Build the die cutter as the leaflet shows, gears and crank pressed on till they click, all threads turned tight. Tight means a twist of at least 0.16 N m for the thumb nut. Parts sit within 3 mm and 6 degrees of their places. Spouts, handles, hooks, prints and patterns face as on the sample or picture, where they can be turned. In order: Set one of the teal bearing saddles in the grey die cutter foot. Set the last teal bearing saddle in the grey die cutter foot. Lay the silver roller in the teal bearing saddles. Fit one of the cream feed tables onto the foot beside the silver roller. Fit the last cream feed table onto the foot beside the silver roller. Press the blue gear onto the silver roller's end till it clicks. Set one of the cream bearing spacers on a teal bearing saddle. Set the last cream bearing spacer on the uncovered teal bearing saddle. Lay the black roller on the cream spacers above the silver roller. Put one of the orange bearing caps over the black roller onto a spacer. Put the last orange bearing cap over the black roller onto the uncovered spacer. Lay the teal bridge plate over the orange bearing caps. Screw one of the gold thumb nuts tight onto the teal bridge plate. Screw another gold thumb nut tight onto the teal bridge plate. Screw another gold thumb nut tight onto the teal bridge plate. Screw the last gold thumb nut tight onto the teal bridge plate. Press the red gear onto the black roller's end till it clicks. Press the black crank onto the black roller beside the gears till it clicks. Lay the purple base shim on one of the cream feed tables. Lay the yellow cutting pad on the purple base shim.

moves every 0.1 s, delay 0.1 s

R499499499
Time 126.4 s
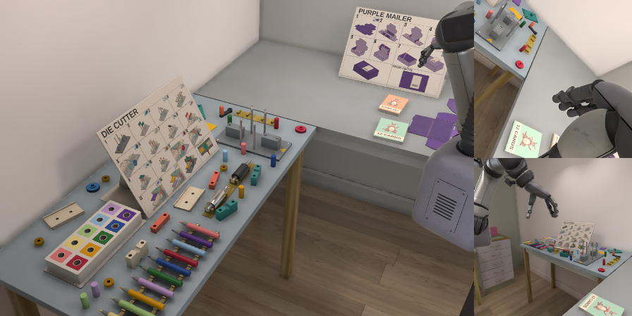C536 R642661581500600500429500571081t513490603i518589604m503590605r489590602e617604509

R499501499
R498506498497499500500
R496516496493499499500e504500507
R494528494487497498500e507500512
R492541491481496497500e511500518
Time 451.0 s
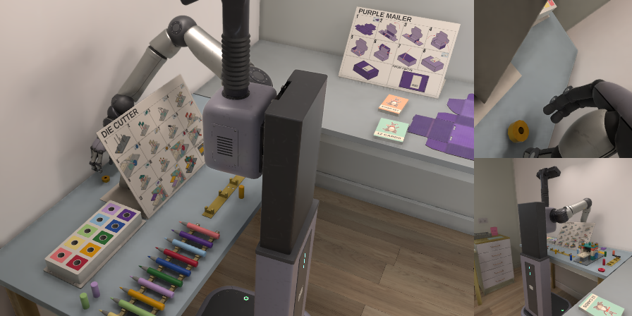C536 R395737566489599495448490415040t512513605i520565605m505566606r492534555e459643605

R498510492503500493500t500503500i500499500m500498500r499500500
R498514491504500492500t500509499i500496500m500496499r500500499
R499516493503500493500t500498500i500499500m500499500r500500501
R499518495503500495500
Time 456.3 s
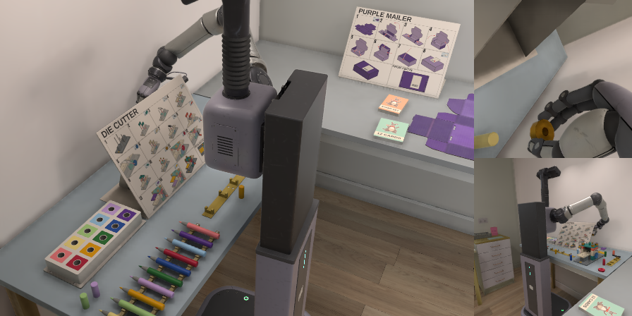C536 R421719620471596494463483409017t513523604i520552605m505554605r492536546e496638625

R526472536499502497500
R519474527499503497500
R513480518
R508488509
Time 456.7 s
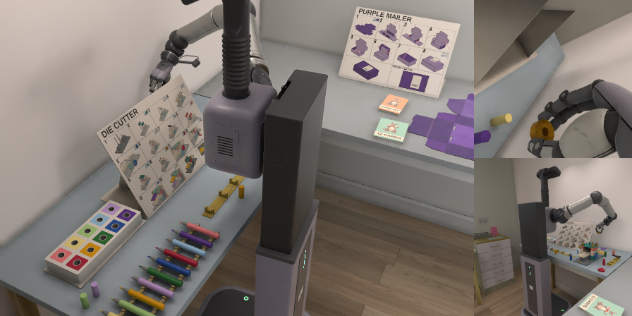C536 R431711634474596493461483410017t513523604i520552605m505554605r492536546e502636624

hold
hold
hold
hold
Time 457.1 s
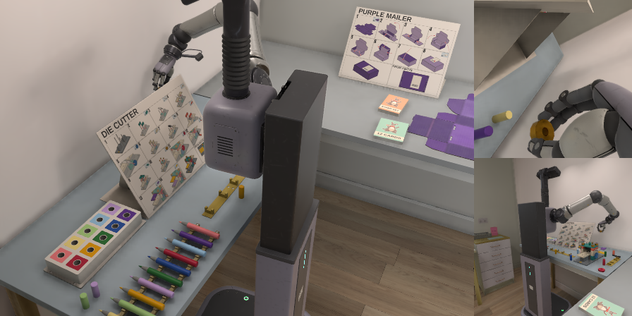C536 R434707638476597493459483410017t513523604i520552605m505554605r492536546e503635624

hold
R500499499 B499500500
B495498499
B486495498
B475491496
B464488494
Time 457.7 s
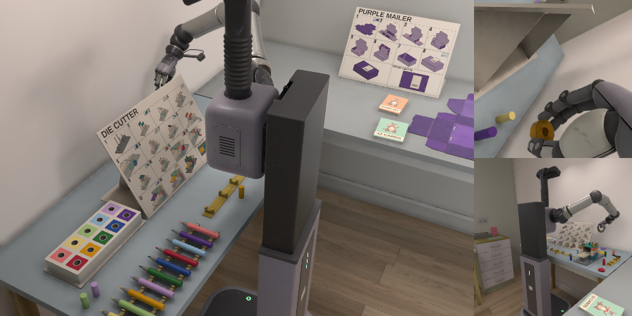C536 R435708638476597493459483410017t513523604i520552605m505554605r492536546e506635624

B454485492
B447483491
B441481490
B436479489
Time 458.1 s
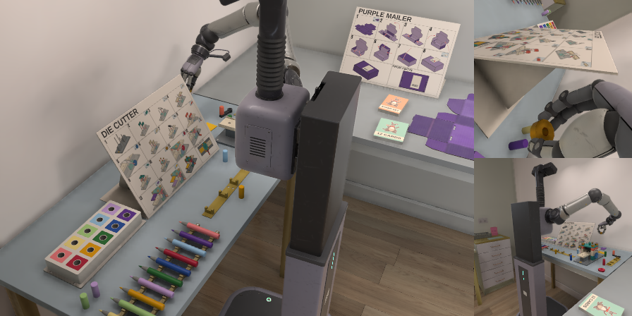C536 R460707638475597493457483411017t513523604i520552605m505554605r492536546e526635623

B433478489
B432477489
B433478488
B435479489
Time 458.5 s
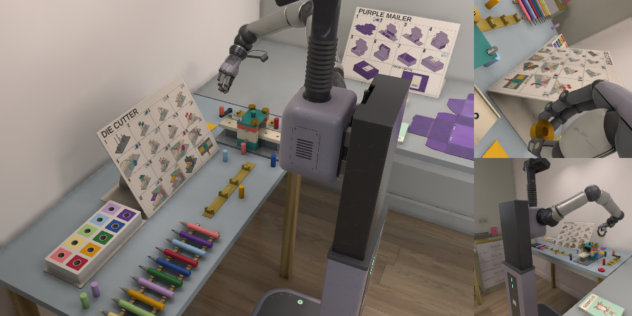C536 R493707638475597494454483413017t513523604i520552605m505554605r492536546e558635620

R499499499 B439480490
B445481491
B453484491
B461487493
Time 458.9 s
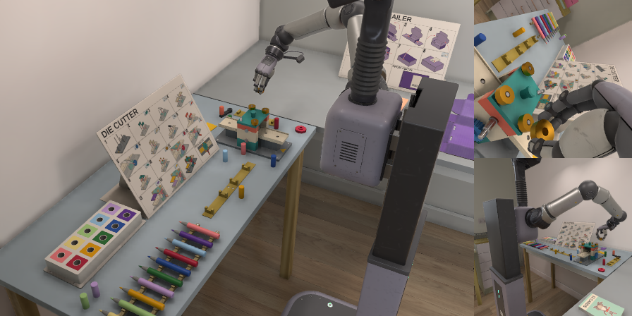C536 R522707636475597495452483414017t513523604i520552605m505554605r492536546e587635617

B471491495
B481494497
hold
hold
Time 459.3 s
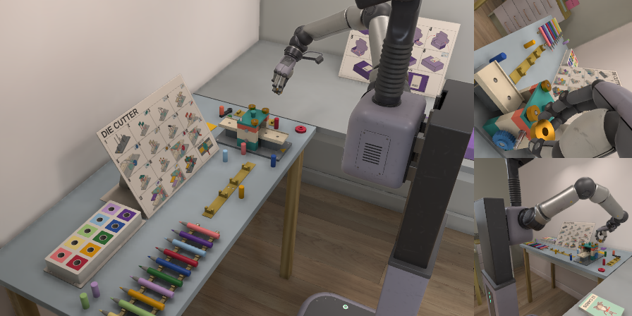C536 R536707635475597495451483415017t513523604i520552605m505554605r492536546e602635615

hold
hold
hold
hold
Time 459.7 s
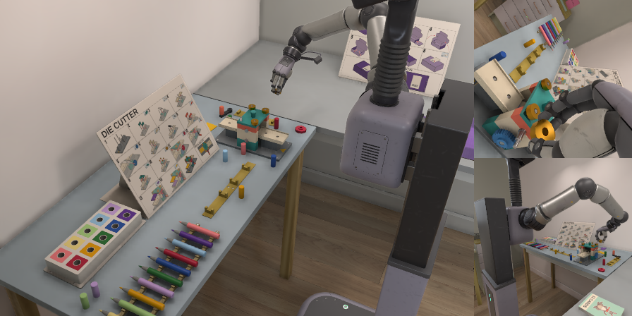C536 R534708636475597495450483415017t513523604i520552605m505554605r492536546e602635615

Re505505502
Re514514506
Re522523509
R500499499e524529510
